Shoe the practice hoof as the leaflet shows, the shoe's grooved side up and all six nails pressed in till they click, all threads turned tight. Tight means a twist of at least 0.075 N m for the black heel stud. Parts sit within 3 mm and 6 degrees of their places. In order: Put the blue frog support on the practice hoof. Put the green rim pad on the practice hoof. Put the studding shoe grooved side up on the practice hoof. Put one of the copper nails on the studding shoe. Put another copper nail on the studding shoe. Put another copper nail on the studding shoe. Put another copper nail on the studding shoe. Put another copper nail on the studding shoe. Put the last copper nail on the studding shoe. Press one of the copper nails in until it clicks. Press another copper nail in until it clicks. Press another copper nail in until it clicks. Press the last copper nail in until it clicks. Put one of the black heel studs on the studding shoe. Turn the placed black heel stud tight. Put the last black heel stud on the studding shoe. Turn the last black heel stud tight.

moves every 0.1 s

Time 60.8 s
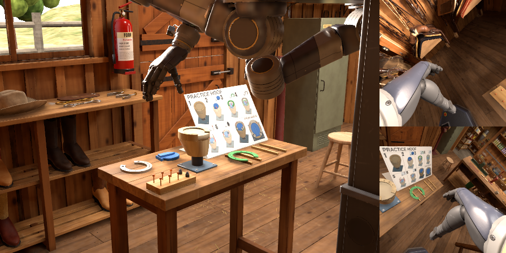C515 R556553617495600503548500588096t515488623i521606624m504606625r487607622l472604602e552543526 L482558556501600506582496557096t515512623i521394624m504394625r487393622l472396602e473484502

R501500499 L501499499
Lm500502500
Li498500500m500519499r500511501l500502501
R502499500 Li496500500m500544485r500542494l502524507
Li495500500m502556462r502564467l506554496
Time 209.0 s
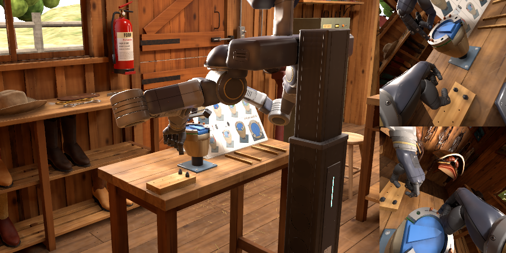C515 R491607658468594487413466464000t521544580i517548625m507544574r490540566l478539560e597603688 L490627621500600500522500403014t518474606i517433608m506456574r490460566l479461560e461563525

Ri500499500
hold
hold
R500512499
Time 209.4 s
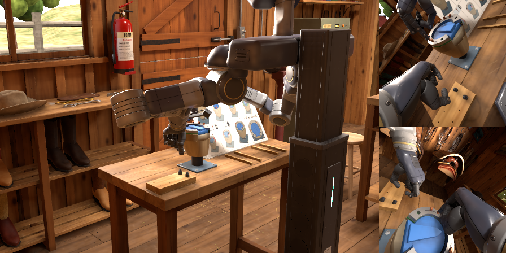C515 R491607658468594487413465464000t521544580i517548625m507544574r490540566l478539560e597603688 L490627621500600500522500403014t518474606i517433608m506456574r490460566l479461560e461563526

hold
hold
R501506499
R501498499
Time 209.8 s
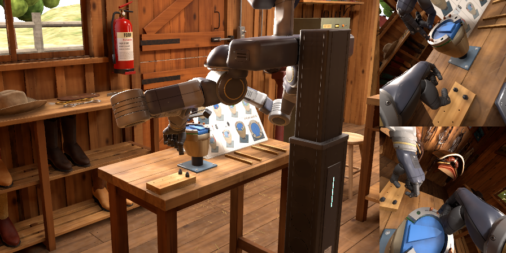C515 R491607658469594487413466464000t521544580i517548625m507544574r490540566l478539560e596603688 L490627621500600500522500403014t518474606i517433608m506456574r490460566l479461560e461563526

R501484500e494487510
R502470498
R508473489
R513486481
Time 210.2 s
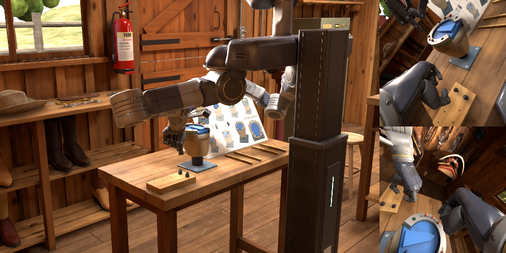C515 R492598657470595487413467463000t521544580i517547624m507544574r490540566l478539560e594598692 L489627622500600500522500403014t518474606i517433608m506456574r490460566l479461560e461563525

R510498485i500501500
R504505494
R501508500
R501509501
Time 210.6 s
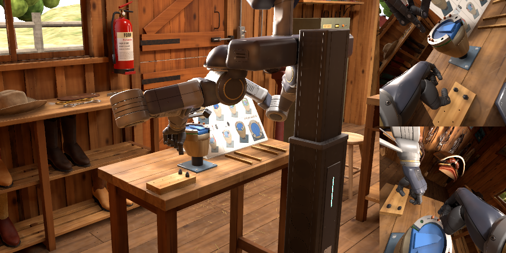C515 R494599653470595487413467463000t521544580i518545624m507544574r490540566l478539560e595600691 L490627621500600500522500403014t518474606i517433608m506456574r490460566l479461560e461563525

R501511500i500502501
R501513499
R502514499
R501515500
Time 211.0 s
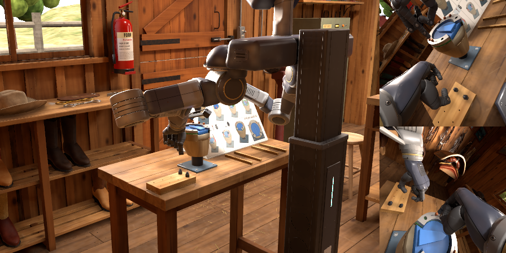C515 R494605653470595487413467463000t521544580i518547624m507544574r490540566l478539560e597603688 L490627621500600500522500403014t518474606i517433608m506456574r490460566l479461560e461563525

R501514500
R502515499i499501500e505504496
R501513499
hold
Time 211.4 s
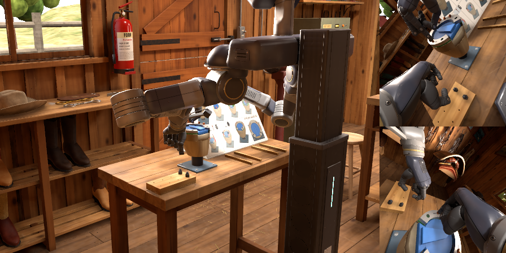C515 R495607653468594487413465464000t521544580i517547624m507544574r490540566l478539560e599605687 L490627621500600500522500403014t518474606i517433608m506456574r490460566l479461560e461563525

Ri499502501
hold
hold
R501506500
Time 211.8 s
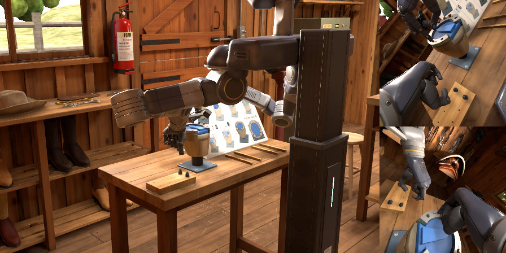C515 R495607653468594487413465464000t521544580i517548624m507544574r490540566l478539560e599605687 L490627621500600500522500403014t518474606i517433608m506456574r490460566l479461560e461563526

R500498500i500501500
R499488500
R501480502i500499500
R508483513i500500501
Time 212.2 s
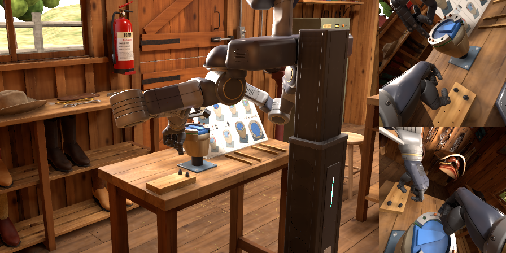C515 R494603654470595487413468464000t521544580i517549625m507544574r490540566l478539560e596602690 L489627622500600500522500403014t518474606i517433608m506456574r490460566l479461560e461563525

R514492527i500499500
R515497534
R514498535
R514498535e515495504
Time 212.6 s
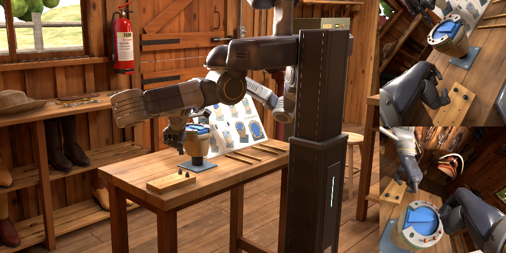C515 R500601668470594487413467463000t521544580i517548624m507544574r490540566l478539560e603601691 L490627621500600500522500403014t518474606i517433608m506456574r490460566l479461560e461563525

R513498532
R509502519
R504506505
R501508499
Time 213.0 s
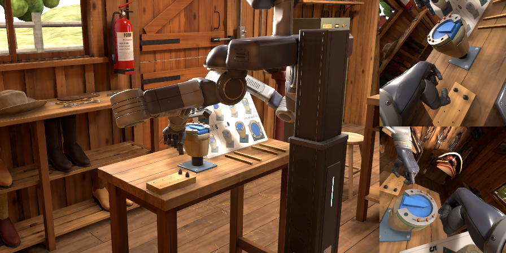C515 R503602677470594487413467463000t521544580i517548624m507544574r490540566l478539560e607600691 L490627622500600500522500403014t518474606i517433608m506456574r490460566l479461560e461563525

R500510499
R500512499
R501514500
R501516500
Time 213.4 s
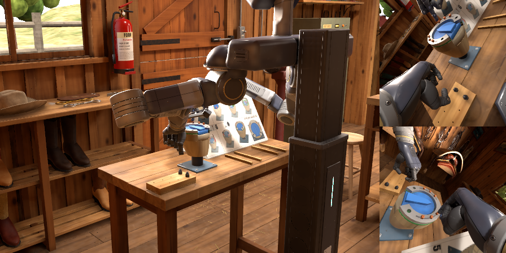C515 R503607677470594487413467463000t521544580i517548624m507544574r490540566l478539560e608603688 L490627621500600500522500403014t518474606i517433608m506456574r490460566l479461560e461563525

R501517499
R501517499
hold
R500517499
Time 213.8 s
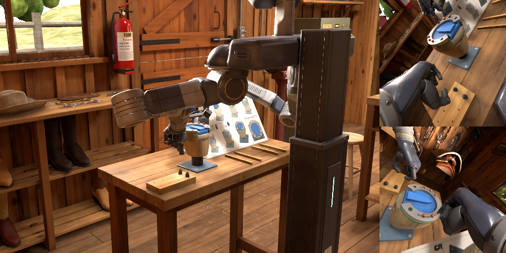C515 R503607677467594487414465464000t521544580i517549625m507544574r490540566l478539560e608605687 L490627621500600500522500403014t518474606i517433608m506456574r490460566l479461560e461563526

R500517499
hold
hold
R500505499 L500510501
